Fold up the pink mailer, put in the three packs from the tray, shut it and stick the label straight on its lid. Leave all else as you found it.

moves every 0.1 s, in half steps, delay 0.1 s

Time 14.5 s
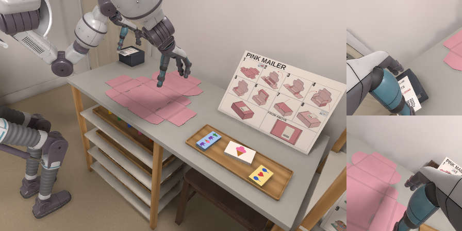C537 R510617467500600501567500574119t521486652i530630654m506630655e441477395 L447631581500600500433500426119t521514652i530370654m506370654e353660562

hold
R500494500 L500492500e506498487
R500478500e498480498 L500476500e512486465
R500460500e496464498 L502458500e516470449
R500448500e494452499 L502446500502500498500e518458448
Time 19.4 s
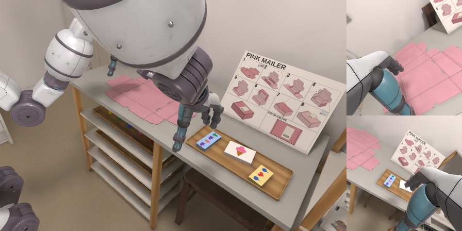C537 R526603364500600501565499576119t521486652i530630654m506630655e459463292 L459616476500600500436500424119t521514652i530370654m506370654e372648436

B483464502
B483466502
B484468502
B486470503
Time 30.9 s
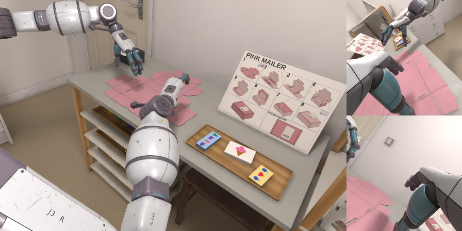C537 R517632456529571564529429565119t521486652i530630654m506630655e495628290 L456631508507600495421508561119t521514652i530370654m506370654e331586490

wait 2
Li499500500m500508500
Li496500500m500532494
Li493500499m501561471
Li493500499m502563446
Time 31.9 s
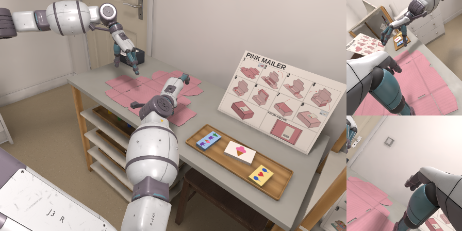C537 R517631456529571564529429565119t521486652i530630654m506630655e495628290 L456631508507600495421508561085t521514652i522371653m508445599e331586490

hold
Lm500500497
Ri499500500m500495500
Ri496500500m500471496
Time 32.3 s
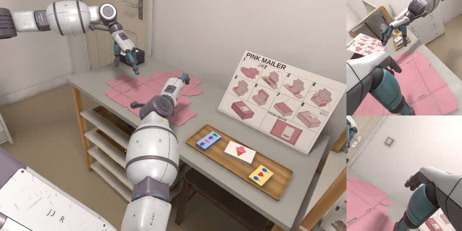C537 R517631456529571564529429565119t521486652i530630654m506630654e495628290 L456631508507600495421508561085t521514652i522371653m509446593e331586490

Ri494500499m501438475
Ri493500499m502438452
Rm502461449
Rm502485469
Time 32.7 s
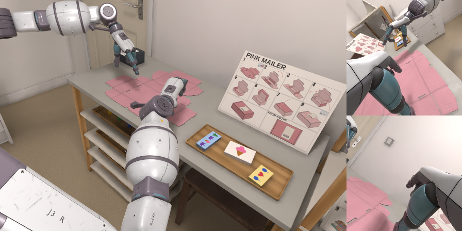C537 R517631456529571564529429565089t521486652i523629653m507562617e495628290 L456631508507600495421508561085t521514652i522371653m509446593e331586490

Rm501496489
Rm500498493
hold
Rm500499496
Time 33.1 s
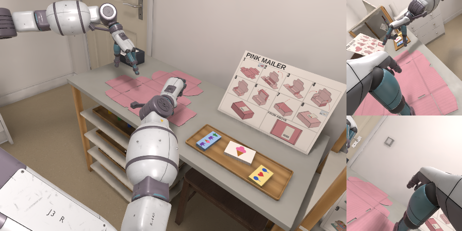C537 R517631456529571564529429565086t521486652i522630653m508555597e495628290 L456631508507600495421508561085t521514652i522371653m509446593e331586490

R501500508498500502500t500502501i500491502 L508502503
R503502530494496503500t500506501i500487502 L527508507502498498500
R506508555485492506500t500509501i500486501 L551518512504498496500
R510514576479488508500t500511501i500488500 L566532517507500495500
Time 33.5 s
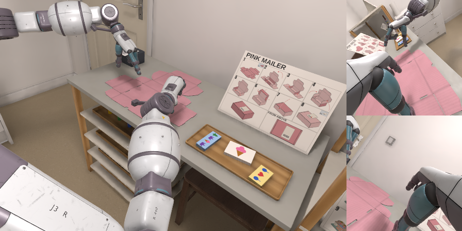C537 R517632460527573563529432567077t521489652i522619655m508554593e496626292 L459632509507600496421509560085t521514652i522371653m509446593e333586490

R511518584477486508500t500511501i500490500e559428589 L568540518507500495500
R511524584477486509500i500490498e552430592 L559542515506500497500
R509526578479486510500t500504499i501490492e540436589 L545536511
R505526567481488508500t500506499i502490486e529446582 L523522507504500498500
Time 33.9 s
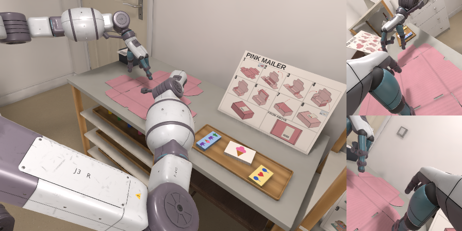C537 R519637477517584552525445580057t522502654i522604653m508554593e507614310 L472640512510600499421508561085t521514652i521371653m509446593e346588487

R506518553485490504500t500509500i503491484
R503510530492494503500t500509498i501496492
Rt500509492i500497495
Rt502511485i500499498
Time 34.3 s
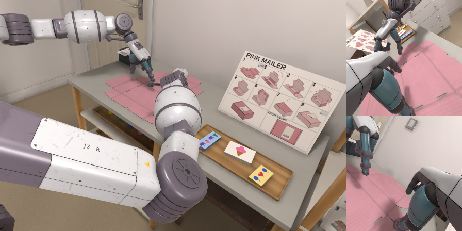C537 R520640486512588546522453585043t522510653i525593637m508554593e511605323 L474642513510599500421508561085t521514652i521371653m509446593e349589486

Rt502510482
R500502500t500508496i500497498m500500499
Rt498495506i500500499m500501500
R498504502t500499499i500501500m500500501
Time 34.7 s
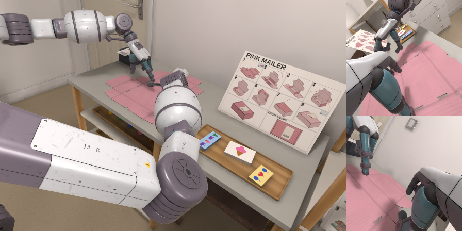C537 R520640486512588546522453585028t523524639i525591634m508554592e511605323 L474641513511599501421508561085t521514652i521371653m509446593e349589486

Rt501502496i500498500m501500500
Rt501510494i501493499m500500496
Rt500499499i500501501m500500499
Rt500498497m500500501
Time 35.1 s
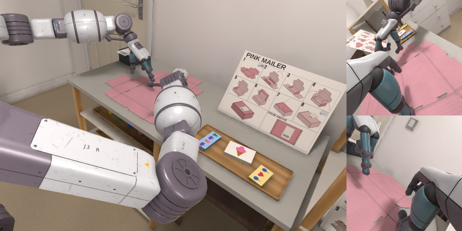C537 R519641486512588546522453585024t524527637i525587634m509555590e511606323 L474641513511599500421508561085t521514652i521371653m509446593e349589486

Rt500497497i499505501
Rt501500497
hold
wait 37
R498526498 L500526498
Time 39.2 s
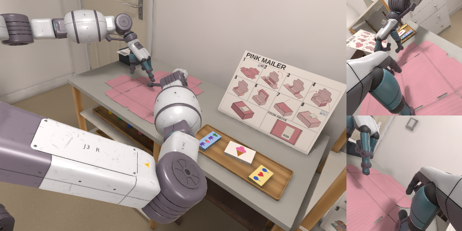C537 R519641486512588546522453585029t524524634i524592635m509554592e511606323 L474641513511599500421508561085t521514652i522371653m509446593e349589486

R498552496 L500552498
R498564496498500500500 L500564498e503522490
R500550500 L502550500
R498542500 L500542500
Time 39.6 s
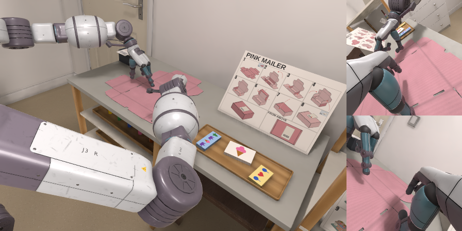C537 R519649485512588545522453586029t524524634i524592635m509554592e509609323 L474650512510599500421508561085t521514652i521371653m509446593e350593485

R498534500 L500536498
R500520500 L500520500
hold
Rt500499500
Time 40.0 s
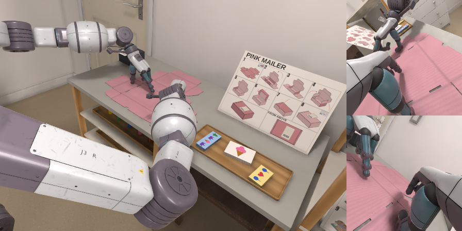C537 R519654485512589545522454586028t524525633i524592635m509554592e508612323 L474656512511599501421508561085t521514652i521371653m509446593e351595483

Rt500498500
hold
Rt500497500
R495512493 L494506495
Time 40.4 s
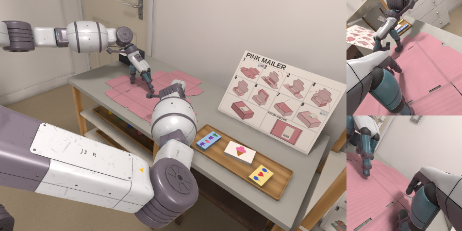C537 R519655485511589544522455586027t524526633i524592635m509554592e508611324 L474656512510599501421508561085t521514652i521371653m509446593e351595483

R488512485 L487508487
R479512473t501496501 L479508475t502499500
R474512465t501494502 L472508467
R470512460t502494502 L466508460t505499501e445510504
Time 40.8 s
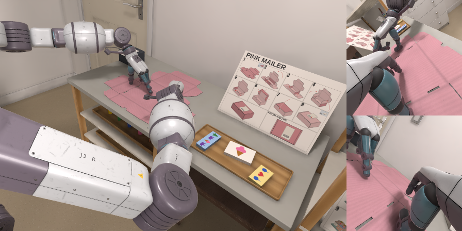C537 R516655482512589544522454586026t523527632i524592635m509554592e507613321 L471657509510599502421507561085t518514651i521371653m509446593e347596484

R466512458t501494501 L464508458t506499501e441508504
R465512456t502493501 L464508458t507498501e441510502
R463512454e489518451 L463508454t507498501e442512500
R461512453e487518450 L461508453t507498501e442510498
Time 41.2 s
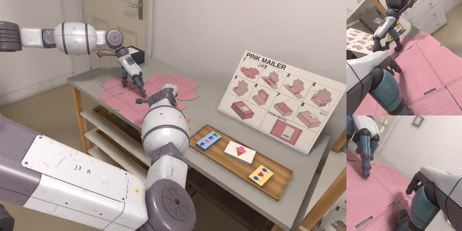C537 R509654473512589544522454586028t524525633i524592635m509554592e506616313 L464657500510599502421507561086t519515651i521371653m509446593e336597485

R461512453e485518450 L461506451t507498501e442510498
R461512453t501494500e485520452 L463508454t507498501e444510496
R463512454e485518452 L463508454e448508496
R466512458e485516456 L464508458t506497501e452506495
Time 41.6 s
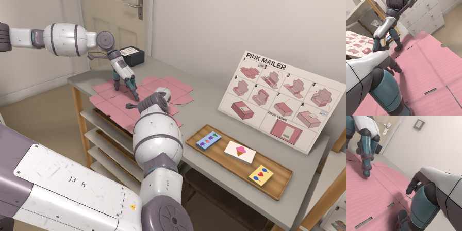C537 R501654464512589544522454586029t524524633i524592635m509554592e505617304 L457657491510599502421506561086t521515651i521371653m509446593e326598485

R468512462e484516460 L468508460e456506495
R473512467t501496500e486514464 L472508465t505497501
R475512471e485514468 L475508469t505497501
R484512480e487512476 L484508480
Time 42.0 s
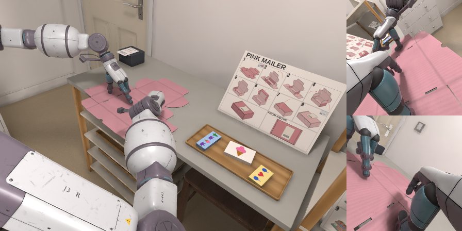C537 R496655456512589544522454586030t524523633i524592635m509554592e503618296 L451656484510599502421506561086t523515651i521371653m509446593e318598485

Re489510487 Lt504497500
Rt502497500 Lt504496500
R500512500 Lt503494501
hold
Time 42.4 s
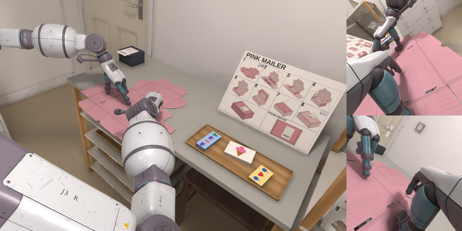C537 R494655455512589544522455586030t524523633i524592635m509554592e503618294 L449657482510600502421506561086t524514651i521371653m509446593e315597485

Lt501494501
Lt503494501
hold
Rt502496501 Lt502496501
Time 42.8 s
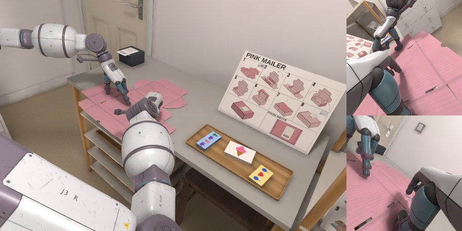C537 R494655455512589544522455586030t524524633i524592635m509554592e503618294 L449656482509600502421506561084t524513651i521371653m509446593e316597485

Rt502495501 Lt503497501
Lt501496500
L500510498
Rt501494500 Lt500495501
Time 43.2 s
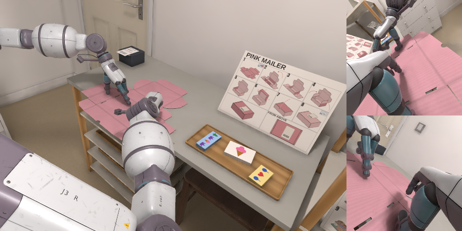C537 R494655455511589544522455586030t524523633i524592635m509554592e503618294 L449656482509600502421506561084t525513651i521371653m509446593e316597485

Lt500496501
Rt502494500
Rt503493500
Rt504493500 Lt500495501
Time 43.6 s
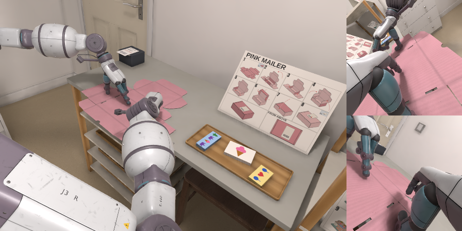C537 R494655455512589544522455586031t525522633i524592635m509554592e503618294 L449656482509600502421506561085t524513651i521371653m509446593e316597485

R498512500504500500500t504493500 L498514498496498496500
R498514502504498500500 L496516496496496496500
R498514502504496500500t504494500 L495516493496496496500
R498514502502496500500t503493500 L495516493496496496500t502496501
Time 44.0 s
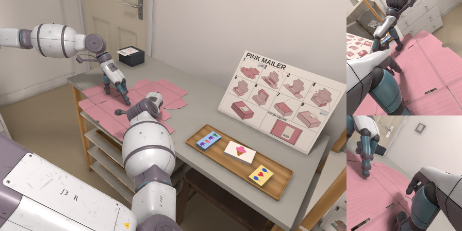C537 R494655455511589544521454587034t526519633i524592635m509554592e503618294 L449656481509600503420505560084t521513651i521371653m509446593e315597485

R498514502502496500500 L495514493494496495500
L495514493494496495500t505496501
Rt502493500 Lt507497501
R498512500 Lt509497501
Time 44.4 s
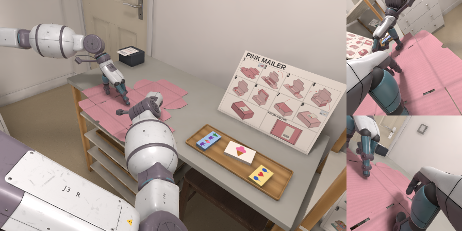C537 R494655455509589544518455587035t527518633i524592635m509554592e505616295 L448657481509600503419505558083t517511650i521371653m509446593e314597485

Rt502494500 L498514496t510498501
L498514496494498495500
Rt502494500
Rt502496500
Rt502495500
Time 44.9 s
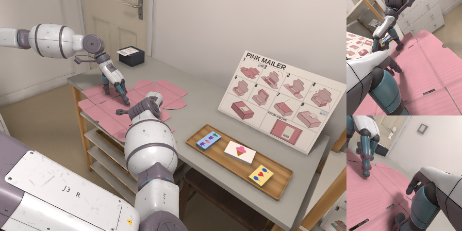C537 R494655455509589544519455587038t527515634i524592635m509554592e505616295 L448657481509600504419505558083t518512650i521371653m509446593e313597485

Lt509497501
hold
Rt502497499
Rt502496500
Rt501495500
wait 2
Rt502497499
hold
R500514502504498498500 L498514498494496495500
R500514504t502495500
R501514506504498500500 L496514496494494495500
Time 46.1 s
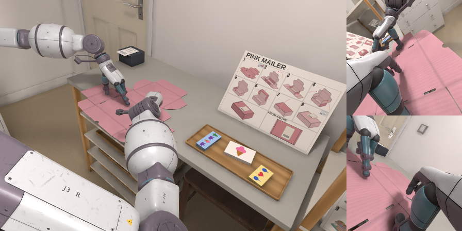C537 R494655455509589544518455588038t528515634i524592635m509554592e505616295 L448656481509600504419505558083t519511651i521371653m509446593e313597485

R501514506506496501500t501497500 L496516496494492495500
R503514506 L496516496
R503514508504496498500 L496516496494494495500
R503516510504496500500 L496516496494492495500
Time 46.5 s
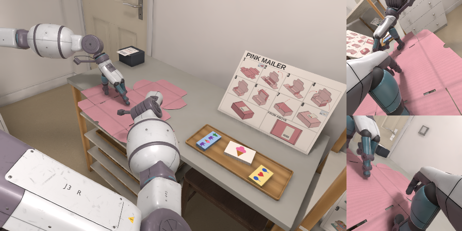C537 R494654456508589545516455588041t529512634i524592635m509554592e506615295 L447656481509600504417506556082t519511651i521371653m509446593e312597484

R505516511504496500500
hold
R503516506504498498500
hold
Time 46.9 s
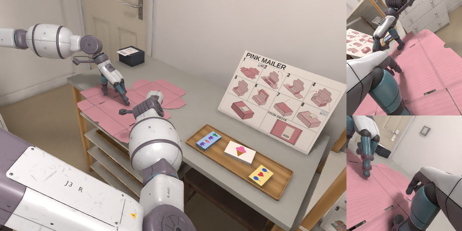C537 R494654457507589544514455588042t530511634i524592635m509554592e507613296 L447656480509600504416506553083t520511651i521371653m509446593e311597484

hold
hold
hold
hold
hold
hold
hold
hold
Lt507498501
hold
hold
L498516498
Lt507497501
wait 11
Lt506497501
hold
hold
Rt500501500
R502514504
R495494493504510498500 L498520496498504500500
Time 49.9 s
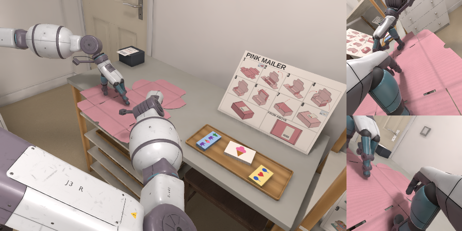C537 R494654457507589544513455588042t530511634i524592635m509554592e507613296 L447656480509600504416506553083t519511651i521371653m509446593e311597484

R484472482504520498500 L499524492501510506500
R459458467504528498500t499503500e461550473 L497528490503516508500
R441454455504532498500t497508500e456556479 L495528489503516508500
R419472451504532498500t497510500e445566484 L495524493502510504500t504497501
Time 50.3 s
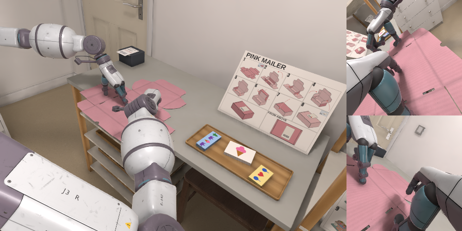C537 R491650453512589544523454586040t529513634i524592635m509554592e503618293 L447658479504600507419499559083t522512651i521370652m509446593e315596485

R407490449502530498500t497508499e435574491 Li504501501
R401500451502528496500t497505499e426576498
R399502451502526496500e421576503 Li506501502
R397504450502526498500e417576509 Li507501501
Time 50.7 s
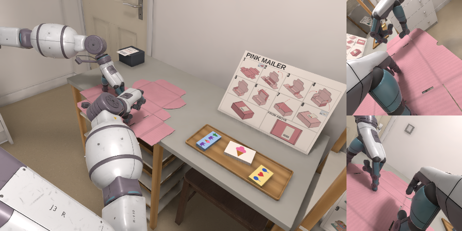C537 R473646443522588543540452578030t525523633i524592635m509554592e490632291 L447658479503600508421498562083t523511651i518370652m509446593e316596485

R399506453500526498500e410574512 Li507502501
R406520457500524498500e409566508 Li507501501
R419536465502520496500e411556500 Li507500501
R446556478502514496500e433540489 L494524495500504504500i507499501
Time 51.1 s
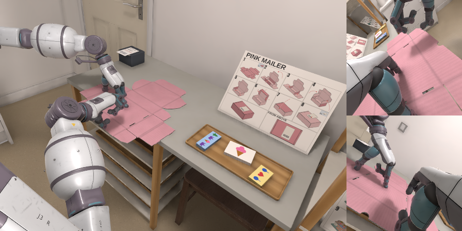C537 R454647433530587540553450569029t524524633i524592635m509554592e473646292 L447658479504600508421498562082t524512651i520372653m509446593e316596485

R472566495502508496500e455524487
R499564510e481508492 L496524496i506500501
R516552522500502498500e496502502
R527528531e508498515
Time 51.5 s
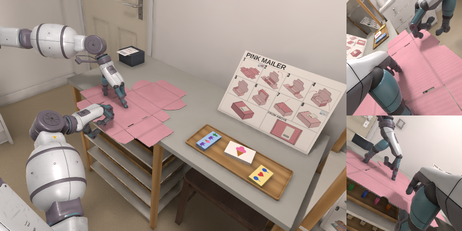C537 R447659431534585539556448564029t524524633i524592635m509554592e463652289 L447658479504600507422498562083t524511651i523370653m509446593e316596485

R532504538e513496526 Li504501501
R525476529498500502500e515496528
R514452516495500506500e517496530
R511442513493500507500e518496540 Lt501497501
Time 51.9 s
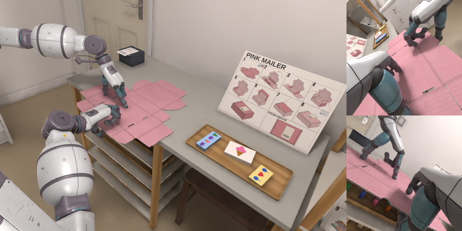C537 R452661437535585539556448564029t524524633i524592635m509554592e465652294 L447658479504600507422498562083t524511651i523370653m509446593e316596485

R518438522489500509500e522494553 Li503502501
R528446533487500513500e523490565 Lt501497500
R536456542486500515500e525486569
R541470549484500514500t500503498e523486569
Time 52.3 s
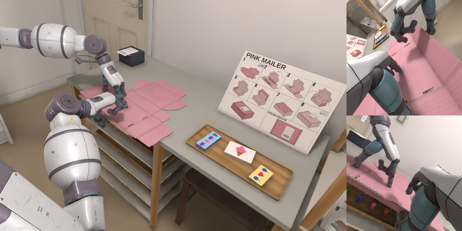C537 R455650440530589533559455567031t524522635i524592635m509554592e469650303 L447658479504600507422498562083t524512651i523370653m509446593e316596485

R545484551485500512500e521486569 Li503503501
R547502551485500512500e517486560 Li503503501
R543514547487502513500t500503498e515488550
R536520538489500511500 Lt501498501i503504502
